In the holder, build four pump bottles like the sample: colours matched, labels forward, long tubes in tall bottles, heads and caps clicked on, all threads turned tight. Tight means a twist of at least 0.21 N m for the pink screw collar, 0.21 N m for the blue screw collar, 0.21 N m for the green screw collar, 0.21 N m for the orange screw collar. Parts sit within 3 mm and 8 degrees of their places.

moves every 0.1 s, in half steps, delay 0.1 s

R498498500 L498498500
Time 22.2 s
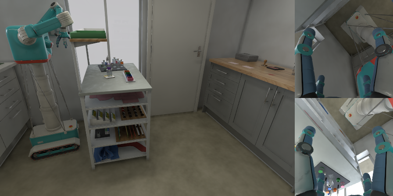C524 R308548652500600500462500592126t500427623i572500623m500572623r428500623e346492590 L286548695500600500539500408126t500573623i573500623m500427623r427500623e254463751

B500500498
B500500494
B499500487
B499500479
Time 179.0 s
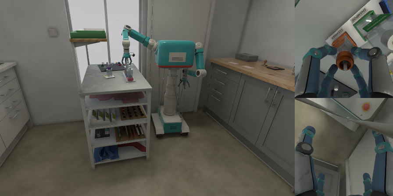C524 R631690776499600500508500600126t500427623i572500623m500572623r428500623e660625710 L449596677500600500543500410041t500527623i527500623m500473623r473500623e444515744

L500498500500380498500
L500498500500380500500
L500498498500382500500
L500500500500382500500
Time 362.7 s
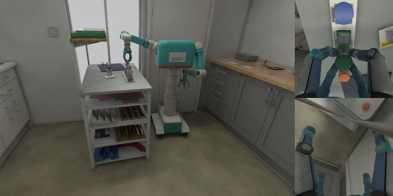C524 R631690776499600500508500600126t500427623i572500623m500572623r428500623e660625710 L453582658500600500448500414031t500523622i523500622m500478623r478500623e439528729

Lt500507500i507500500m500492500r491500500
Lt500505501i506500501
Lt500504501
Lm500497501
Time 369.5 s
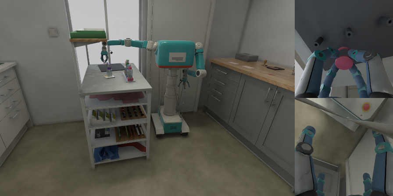C524 R631690776499600500508500600126t500427623i572500623m500572623r428500623e660625710 L372604754493600500576505435026t500520623i519500623m500480623r479500622e443550776

L572464402498498496500t500478488i471500482m500531481r527500484
L572466402498498496500t500476486i469500479m500533478r530500481e504486502
L570466400498498496500t500475485i467500478m500534476r531500480
L570466400500498496500t500478487i470500481m500532479r528500483
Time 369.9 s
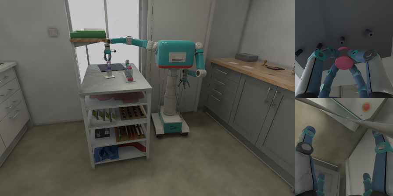C524 R631690776499600500508500600126t500427623i572500623m500572623r428500623e660625710 L387596733495600500577504436026t500520623i519500623m500480623r479500622e446545779

L570466400500498496500t500479488i472500483m500530481r526500485
L570468402498498496500t500482490i476500486m500526485r522500488
L570468402498498498500
L570468402498498498500
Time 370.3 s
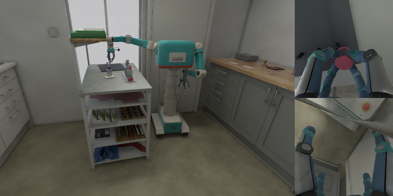C524 R631690776499600500508500600126t500427623i572500623m500572623r428500623e660625710 L402590712498600500578502437026t500520623i519500623m500480623r479500622e443541774

L568468400
L566470398500500498500
L566470398
L566470400500500498500
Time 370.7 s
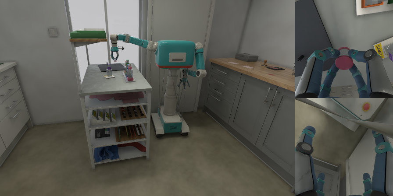C524 R631690776499600500508500600126t500427623i572500623m500572623r428500623e660625710 L417583690499600500578501438026t500520623i519500623m500480623r479500622e439537761

L564472400
L564472398500502498500
L564472396500504500500i476499487m499526485r522499489
L564474396500504502500
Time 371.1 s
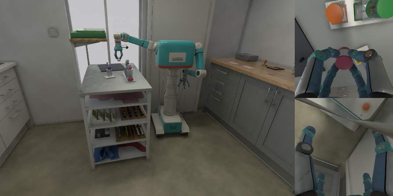C524 R631690776499600500508500600126t500427623i572500623m500572623r428500623e660625710 L431577668500600500578501437026t500520623i519500623m500480623r479500622e437533742

L564474398500504502500
L564476398500504502500
L564480396500502504500
L564486396499502506500
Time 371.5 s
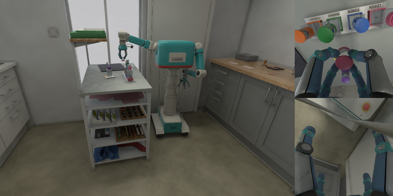C524 R631690776499600500508500600126t500427623i572500623m500572623r428500623e660625710 L445572645498600501576502435026t500520623i519500623m500480623r479500622e440530719

L560492395499502506500e554488395
L551498405499500506500
L540500423499500506500
L525504454t500481490i476499487m499526485r522499489
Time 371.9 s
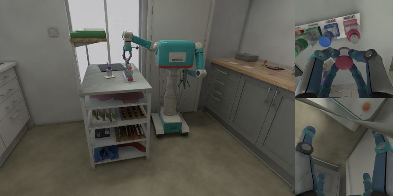C524 R631690776499600500508500600126t500427623i572500623m500572623r428500623e660625710 L458571624494600501575506434026t500520623i519500623m500480623r479500622e451528697

L510500483i476499487m499526485r522499489
L500498498i476499487m499526485r522499489
Li476499487m499526485r522499489
Li477499487m499526485r522499489
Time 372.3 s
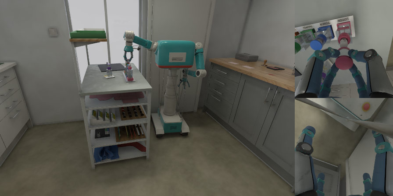C524 R631690776499600500508500600126t500427623i572500623m500572623r428500623e660625710 L460572620493600501575506434026t500520623i519500623m500480623r479500622e456529691

L508502501i477499487m499526485r522499489
L520508504498500496500i477499487m499526485r522499489
L522518504499500494500i477499487m499526485r522499489
L510530503i477499487m499526485r522499489
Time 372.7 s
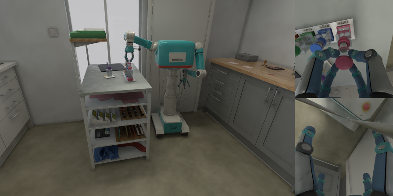C524 R631690776499600500508500600126t500427623i572500623m500572623r428500623e660625710 L462573620495600501575504434026t500520623i519500623m500480623r479500622e455529691

L502536500i477499487m499527485r522499489
L500532500i477499487m499527485r522499489
L500526502i477499488m499526485r522499489
L500526502i477498488m499527485r522498489
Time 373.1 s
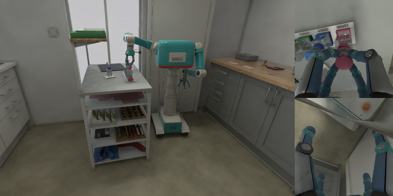C524 R631690776499600500508500600126t500427623i572500623m500572623r428500623e660625710 L463581620496600501575504434026t500520623i519500623m500480623r479500622e454531692

L500524500t500480489i475498486m499528483r523498488
L498524500t500479488i471500482m500530481r527500484
L498518500t500477487i469500479m500533479r530500482
L498508500t500476486i468500478m500534477r531500480
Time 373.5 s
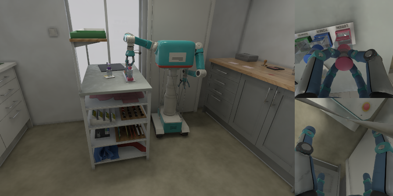C524 R631691776499600500508500600126t500427623i572500623m500572623r428500623e660625710 L463582620496600499575503434026t500519623i519500622m500480623r479500622e454531692

L498498500
L500490500
L500486500
Lt500481490i475500485m500527484r524500487
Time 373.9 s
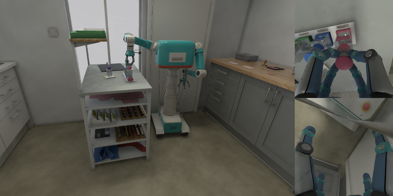C524 R631690776499600500508500600126t500427623i572500623m500572623r428500623e660625710 L463581620496600501575504434026t500519623i519500622m500480623r479500622e454531692

Lt500483491i476500487m500526486r522500488
hold
Lt500482491i476500486
hold
L500500500
L500504500
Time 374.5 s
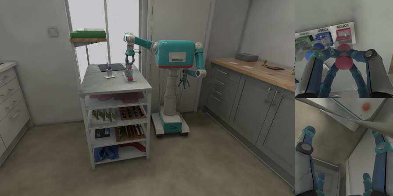C524 R631690776499600500508500600126t500427623i572500623m500572623r428500623e660625710 L463580620496600501575504434026t500520623i519500623m500480623r479500622e454531692

L500506500t500491496i487500494m500514494r512500495
Lt500500499i499500500m500501500r501500500
Lt500501500i501500500m500499500r499500500
Lt500502500i502500500m500498500r498500500
Lt500503500i503500500m500497500r497500500
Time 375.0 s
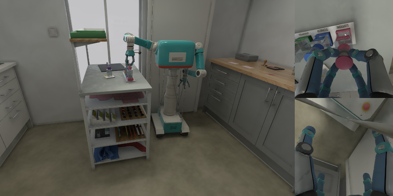C524 R631690776499600500508500600126t500427623i572500623m500572623r428500623e660625710 L463581620496600501575504434030t500522623i521500623m500478624r477500623e454531692

Lt500508500i509500500m500491500r492500500
Lt500508500i509500500m500491499r492500500
Lm500494499r495500500
Lt500502500i503500500
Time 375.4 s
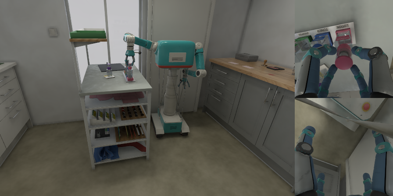C524 R631690776499600500508500600126t500427623i572500623m500572623r428500623e660625710 L463581620496600501575504434045t500530623i529500623m500471623r470500623e454531692

Lm500499500
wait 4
L500486502
L500464502
L500440500
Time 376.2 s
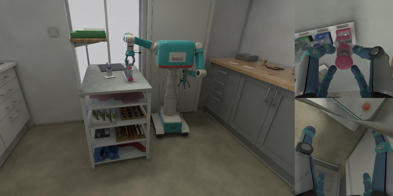C524 R631690776499600500508500600126t500427623i572500623m500572623r428500623e660625710 L463580620496600501575504434048t500531623i530500623m500469623r470500623e454531692

L500424500
L500424500
L500432500
L500454500
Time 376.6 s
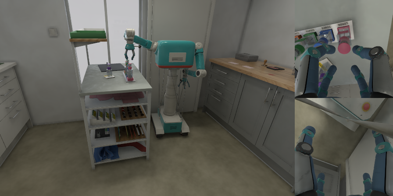C524 R631690776499600500508500600126t500427623i572500623m500572623r428500623e660625710 L463564620496600500575503434048t500531623i530500623m500469623r470500623e457526690

L500478500
hold
hold
hold
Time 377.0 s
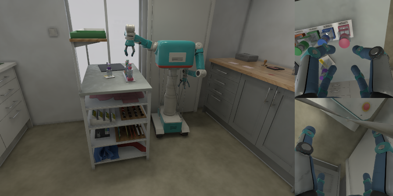C524 R631690776499600500508500600126t500427623i572500623m500572623r428500623e660625710 L463560620496600501575504434048t500531623i530500623m500469623r470500623e458526690

hold
hold
L500500500
hold
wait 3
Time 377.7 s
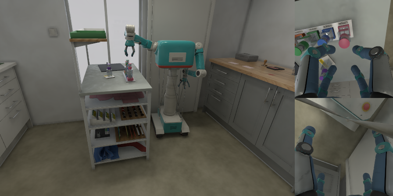C524 R631690776499600500508500600126t500427623i572500623m500572623r428500623e660625710 L463561620496600501575504434048t500531623i530500623m500469623r470500623e458526690

hold
hold
hold
hold
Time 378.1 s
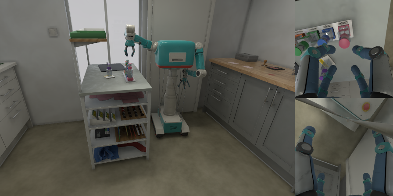C524 R631690776499600500508500600126t500427623i572500623m500572623r428500623e660625710 L463561620496600501575504434048t500531623i530500623m500469623r470500623e458526690

done
